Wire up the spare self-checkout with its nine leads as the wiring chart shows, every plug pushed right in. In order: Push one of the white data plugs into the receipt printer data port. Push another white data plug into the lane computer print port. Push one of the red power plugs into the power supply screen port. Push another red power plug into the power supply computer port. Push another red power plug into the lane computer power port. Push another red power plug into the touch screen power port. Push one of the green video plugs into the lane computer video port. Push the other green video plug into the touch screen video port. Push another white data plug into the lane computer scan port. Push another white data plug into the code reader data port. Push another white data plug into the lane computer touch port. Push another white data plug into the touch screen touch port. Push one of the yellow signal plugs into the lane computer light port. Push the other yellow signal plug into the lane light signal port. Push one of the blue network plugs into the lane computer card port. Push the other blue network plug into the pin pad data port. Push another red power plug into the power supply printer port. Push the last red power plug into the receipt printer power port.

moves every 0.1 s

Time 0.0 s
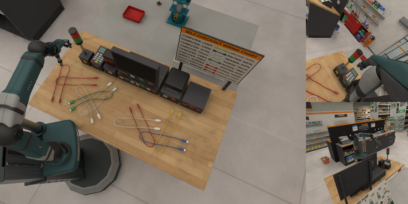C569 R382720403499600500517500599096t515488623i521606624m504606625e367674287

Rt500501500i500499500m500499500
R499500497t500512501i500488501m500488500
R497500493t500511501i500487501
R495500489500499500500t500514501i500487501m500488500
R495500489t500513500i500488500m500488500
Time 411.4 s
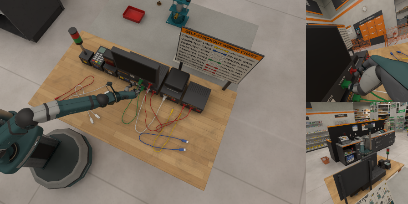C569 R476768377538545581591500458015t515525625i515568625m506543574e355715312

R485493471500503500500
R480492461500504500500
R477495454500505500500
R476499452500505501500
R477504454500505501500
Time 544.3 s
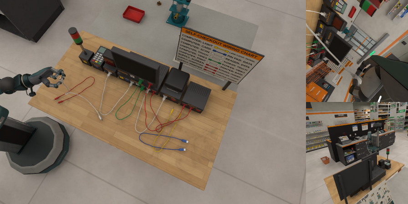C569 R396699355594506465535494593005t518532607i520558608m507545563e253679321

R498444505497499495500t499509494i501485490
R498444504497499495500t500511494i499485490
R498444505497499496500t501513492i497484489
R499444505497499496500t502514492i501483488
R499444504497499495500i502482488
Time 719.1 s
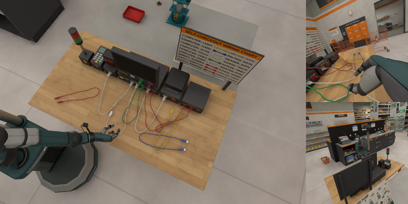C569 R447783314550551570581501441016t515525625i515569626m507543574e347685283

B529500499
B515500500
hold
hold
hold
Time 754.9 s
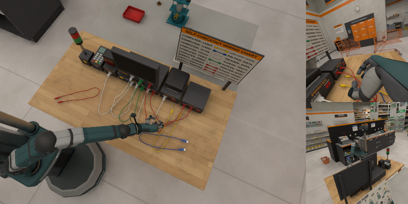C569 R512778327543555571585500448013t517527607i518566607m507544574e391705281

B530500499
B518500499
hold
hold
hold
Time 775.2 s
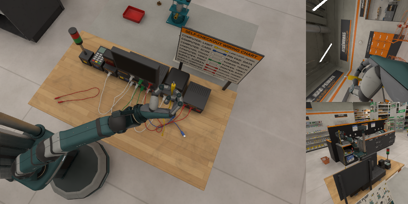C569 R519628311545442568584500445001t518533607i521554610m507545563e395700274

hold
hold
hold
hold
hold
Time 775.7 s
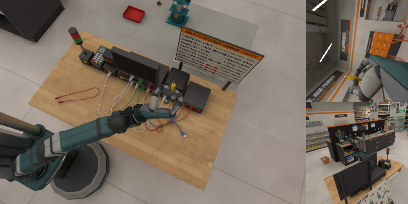C569 R519628311545442568584500445001t518533607i521554610m507545563e395700274

hold
hold
hold
hold
hold
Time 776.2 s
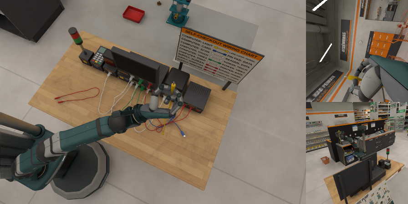C569 R519628311545442568584500445001t518533607i521554610m507545563e395700274

hold
hold
hold
hold
hold
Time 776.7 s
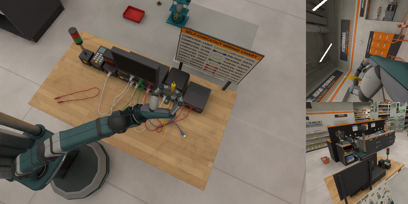C569 R519628311545442568584500445001t518533607i521554610m507545563e395700274

R494501506501499500500
R487503513501497500500
R478505522501495500500
R472507529501494501500t503511494i501487491
R468509534501492501500t503513493i501485490
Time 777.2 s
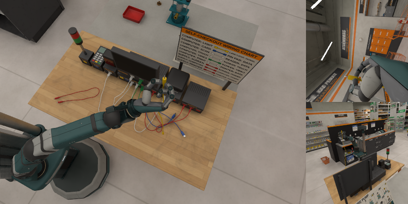C569 R511630319541441570587501450001t519533607i520554610m507545563e386691274

R465509537501492501500t503514492i502484489
R464510538501491502500t503516491i504483488
R464510539501491502500t503518489i504482486
R464509540501491501500i505481486
R464509540501491501500
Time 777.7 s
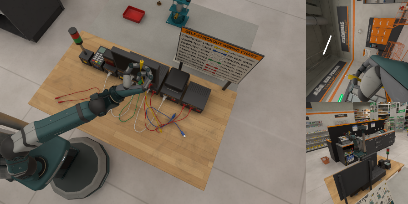C569 R493635338532440574593505464001t520533607i519554610m507545563e371683275

R464509539501490501500
R463510539501490502500
R464510539501490502500
R464509539501490501500
R464509539501490501500
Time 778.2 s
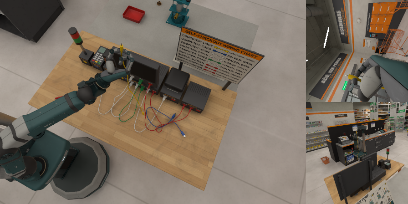C569 R474640357520439577598508480001t520533607i519554610m507545563e362679276

R463509539501490501500
R465509537501491501500
R468508534500491501500
R475506526500493501500
R483504518500495501500t500514492i504484488
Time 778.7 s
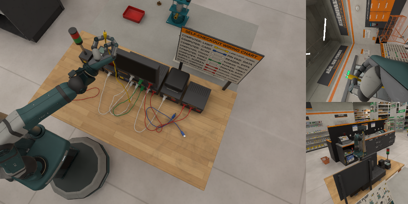C569 R458644374510438578599510495001t521533607i519554610m507545563e357678278

R491502509t500510495i503488492m500500499
R496501504t499508496
hold
hold
hold
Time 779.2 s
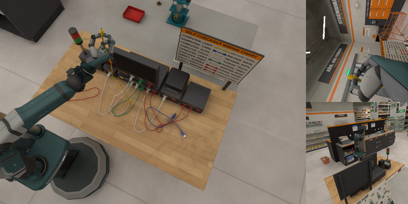C569 R456645376509438578599511497001t520533607i519554610m507545562e357678279

R500500500
hold
hold
hold
hold
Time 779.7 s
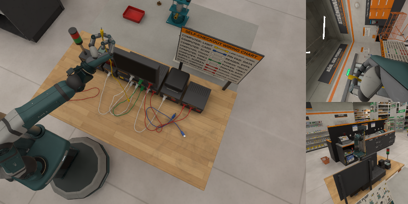C569 R456645376509438578599511497001t520533607i519554610m507545562e357678279

B494500500
B483500500
B469500500
B458500501
B448500501
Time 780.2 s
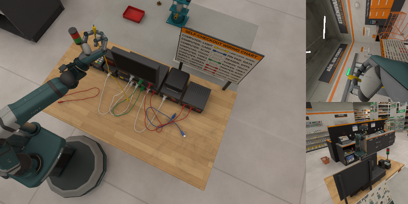C569 R446645381509438578599511498001t520533607i519554610m507545562e347678283

B441500501
B435500501
B433500501
B433500500
B435500500
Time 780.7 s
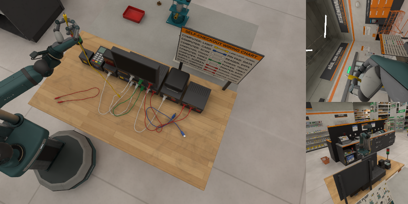C569 R416645396508438578599511498001t520533607i519554610m507545562e318678298

B440500501
B448500501
B458500500
Rt499509495m500500501 B469500500
B481500500
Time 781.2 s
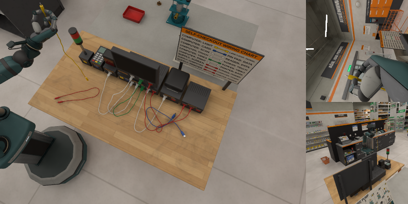C569 R393645407508438578599511498001t519533607i519554610m507545562e295678309

hold
hold
hold
hold
hold
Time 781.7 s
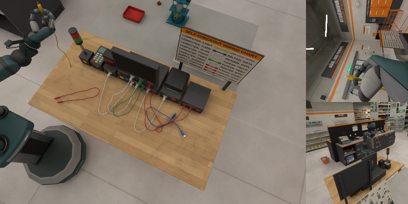C569 R392645407508438578599511498001t519533607i519554610m507545563e293678309

hold
hold
hold
hold
hold
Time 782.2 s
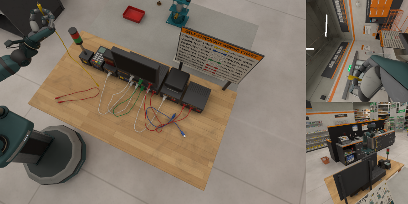C569 R392645407508438578599511498001t519533607i519554610m507545563e293678309

hold
hold
hold
hold
hold
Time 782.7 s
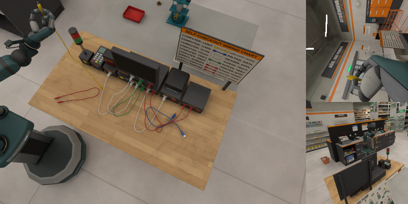C569 R392645407508438578599511498001t519533607i519554610m507545563e293678309

hold
hold
hold
hold
hold
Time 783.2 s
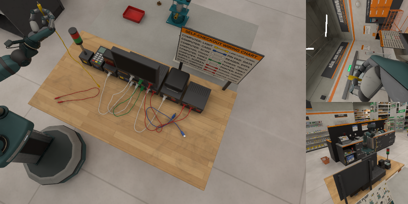C569 R392645407508438578599511498001t519533607i519554610m507545563e293678309

hold
hold
Rt499508496
hold
hold
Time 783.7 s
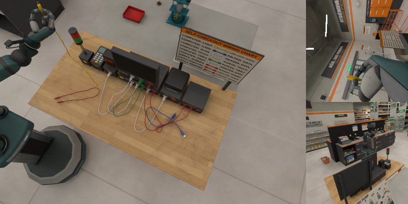C569 R392645407508438578599511498001t518533607i519554610m507545563e293678309

hold
hold
R500508497
R500518493500501500500
R502530486501502500500
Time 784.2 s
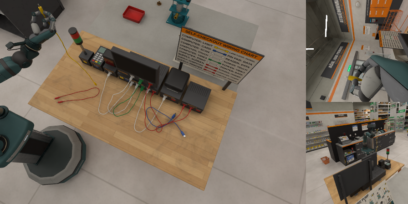C569 R392648406509439578599511497001t518533607i519554610m507545563e293678309

R504536480501502500500
R509536472502504501500t500509494i503487491
R513530465503505502500t500511494i503486490
R517525460503505503500t501513493i504484489
R519521458504506503500t501515491i504483487
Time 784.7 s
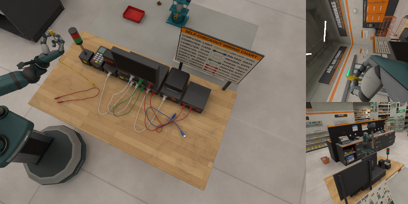C569 R397665391516436575599514491001t517533607i519554610m507545563e292677305

R520519457504506502500t501516490i504481486
R521520457504506502500t502518489i505480485
R520523458504506502500
R519528461504506502500
R517533464503505502500
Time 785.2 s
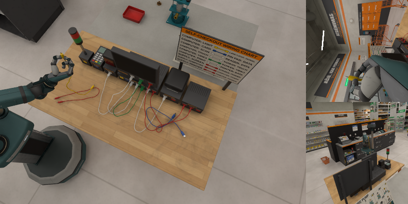C569 R407677370526432569597518482001t517533607i519554610m507545563e294677302

R516537468503505503500
R514540472503504503500
R512543474503503502500t501516490i504482486
R511545476503503502500t501514491i504483487
R511544477503503502500t500510494i503487491m500500499
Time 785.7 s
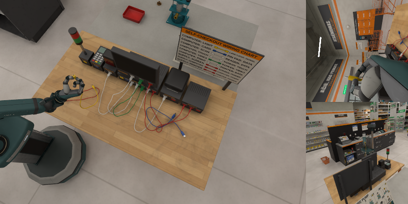C569 R414698356533430563594523476001t517533607i519554610m507545563e302680303

R512544476503503502500t500508495i502488492
R511544476503503502500
R511543477503503502500
R510540479502503502500
R508532483502503501500
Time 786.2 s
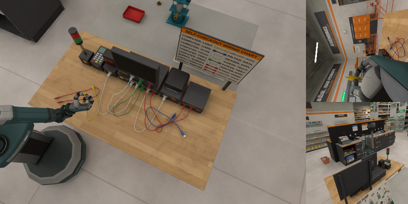C569 R420720344539429558592528473001t517533607i521554610m507545562e315687305

R505522488
R503511493
hold
R500500499500500501500
hold
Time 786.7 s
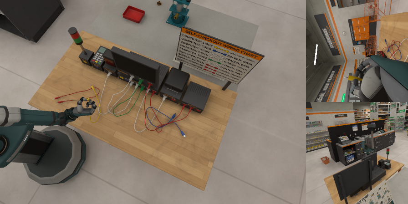C569 R421726341540428557591529471001t517533607i521554610m507545562e320689305

hold
hold
Rt502508495m500500501
hold
hold
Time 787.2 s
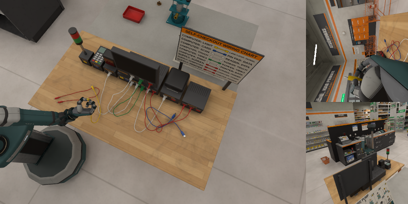C569 R421726341541428557591529471001t517533607i521554610m507545562e319689305

hold
hold
R501502505497501500500
R503506510494501500500
R506511516489502500500
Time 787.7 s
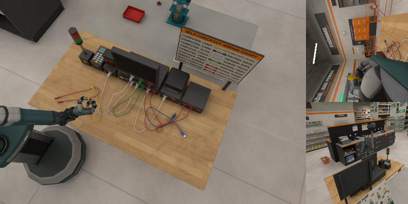C569 R422727343541431559591528470001t517533607i521554610m507545563e320690305

R508514520485503501500
R509515524482503501500t502510494i501487491
R509517526481503501500t502511494i501486490
R510517526481503501500t503513493i502484489
R510517526481502501500t503515491i504483488
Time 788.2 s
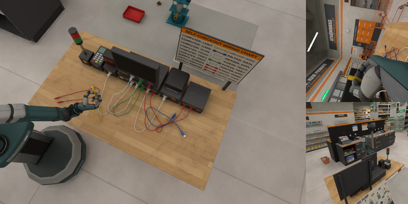C569 R427736356545452575589518458001t518533607i519554610m507545563e323693309

R510517527480501501500t502516490i504482486
R511519529480501502500t503518489i505481485
R512520531481499504500t502518489
R512521533482498507500
R512521534483497508500
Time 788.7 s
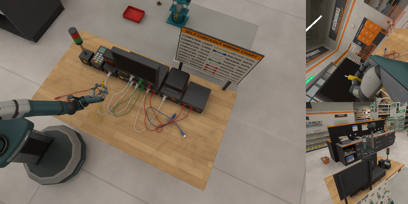C569 R433747372547482586588507454001t518533607i519554610m507545563e325697314

R512521534483497509500
R512522531483496510500
R510524527484496512500
R506525520486497513500
R504527513487498514500
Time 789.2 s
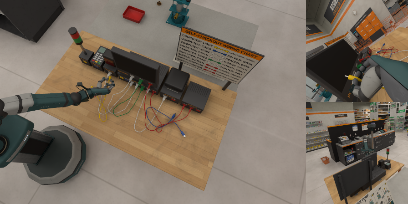C569 R438761387541515590590511457001t518533607i519554610m507545563e327701319

R502528506487498515500
R500528502488499516500
R499529499488499516500
R499529499489499516500
R499530499489499516500
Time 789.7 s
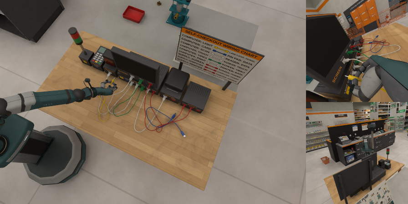C569 R438777388531543585586526455001t518533607i519554610m507545563e329703320

R499529500489498516500
R499530499489498516500
R500529500489498516500
R502527503490498514500t501516490i504482486
R504525508492498512500t502515491i504483488
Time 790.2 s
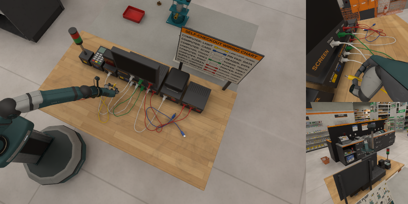C569 R437793389513565575578540452001t518533607i519554610m507545563e335712324

R507522514495498508500t500512493i503485490
R509517519497497504500t501510494i503487491
R509512520t500512493i503485490
R508508516t501514492i503484488
R505505509t501516491i504482487
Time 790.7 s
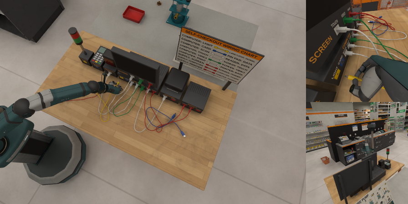C569 R441801397505569572576544452001t518533607i519554610m507545563e341727329

Rt501515491i503483487
R500499501500500499500t501510494i503487491m500500499
Rt500509495i502488492
hold
R500500500500500500500
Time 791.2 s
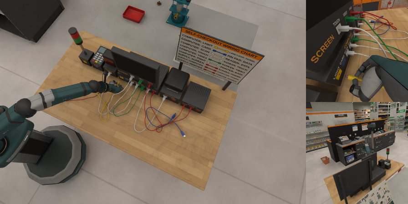C569 R441802398505569572577544453001t518533607i519554610m507545562e341729330

hold
Rt501510494i502487491m500500501
R502498502499498499500
R504496505499497498500t501511494
R505495507499496497500
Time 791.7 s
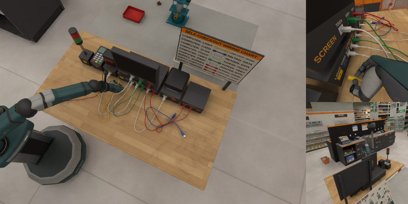C569 R442801399505570572578542454001t518533607i519554610m507545563e341730330

R504496507499496498500
R503497505
R502498503500499499500
R501500502
R501501501
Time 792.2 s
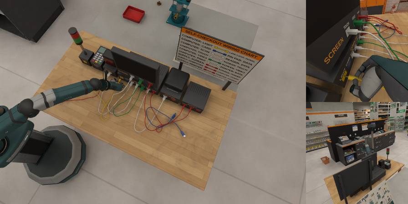C569 R444800401504570571581540457001t518533607i519554610m507545563e342733331

R501502501
R501502500
R500502500
R501502500
R501502501
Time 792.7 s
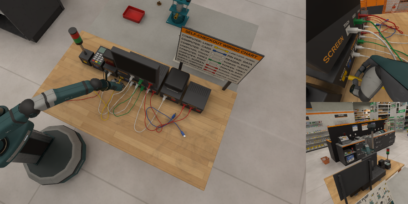C569 R444801402504570571581539457001t518533607i519554610m507545563e342734331

hold
R501500500t502512493i503486490
R501499500t502514492i504484489
R500499501t502513492
R499499502t502514492
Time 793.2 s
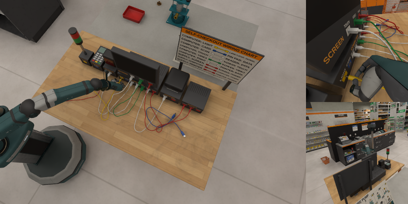C569 R444801402504570571581539457001t518533607i519554610m507545563e342735331

R498500502t502513492
Rt501511494i503487491
R500500501
R501499501
R501499501t501512493i503486490
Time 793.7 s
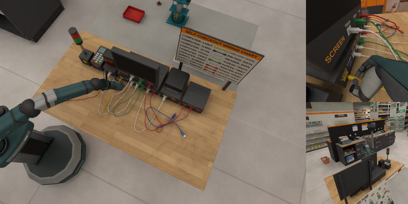C569 R444801403504570571581540457001t518533607i519554610m507545563e342735332

R501499502t501514492i504484489
Rt501516491i504482487
Rt502518489i505480485
Rt502520487i505479483
Rt503522486i506477481
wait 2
Rt504528479i508473474
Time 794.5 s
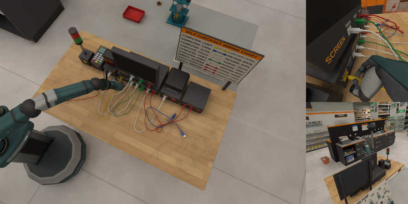C569 R444801403504570571581540457001t518533607i519554610m507545563e343736332

R501499501t504529478i508472473
R502499502i508471472
R502499503
R502499505500499500500
R501499505
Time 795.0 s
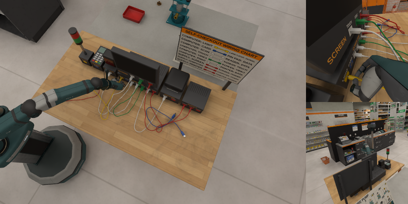C569 R445801404503570571581540457001t517534607i518554610m507545563e343738332

R501499506
R502499508
R502499509
R502500509500499500500
R501500509
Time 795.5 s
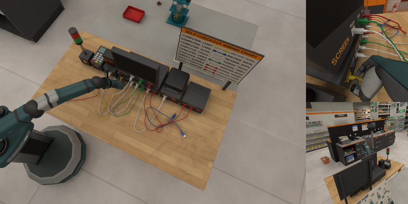C569 R445801405503570571581540457000t516535607i518555610m507545563e344742333

R501499508
R501500509
R501500508500499499500
hold
hold
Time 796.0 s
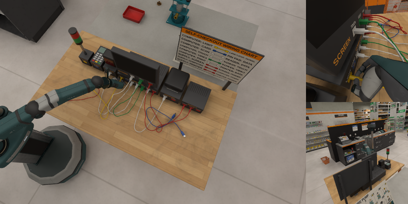C569 R446800406502570571581540457000t515536606i518556610m507545563e344744333

R500500505t505522486i506474480
R500500503t502508496i502490495
R500500502t500499500i500501500
R500500502500500500500t500497500i500503500
Rt500495500i499505500
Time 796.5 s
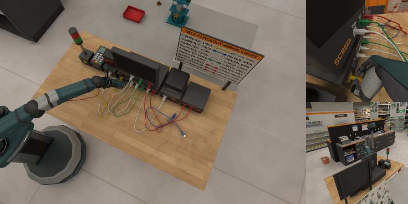C569 R446800406503570571581540458002t515534606i518557611m507545563e343743333

R500501500t501490501i499511498m500499505
R501495497t502495500i499510497m500498507
R502490492500501500500t502499500i500505498m500498507
R499487486i500499499m500500506
R494488482500502500500m500500505
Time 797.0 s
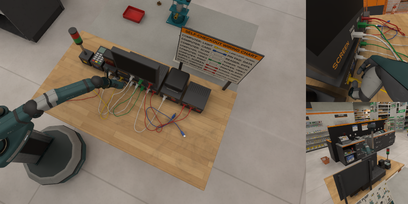C569 R446798403503571571581540457011t517528607i517566608m507543570e343738332

R492490482t500501500i500498500
R492493486500501500500t500501500
R496497492i500499500
hold
hold
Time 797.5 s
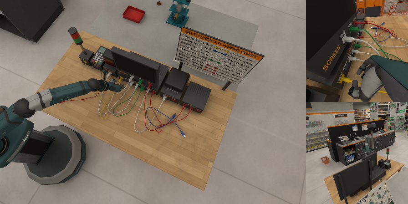C569 R443795397505570571580540455009t517530606i518564608m507543574e341727329

hold
hold
R497493494500501500500t500497500i500502500
R493487488
R487483485497496498500t500498500
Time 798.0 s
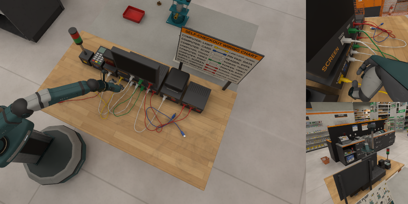C569 R442792395505570571580540455011t517528606i518566608m507543574e339723327

R482486487494491497500
R481491492491487496500
R481496497490484495500
R481500499490483495500
R480500500490483494500
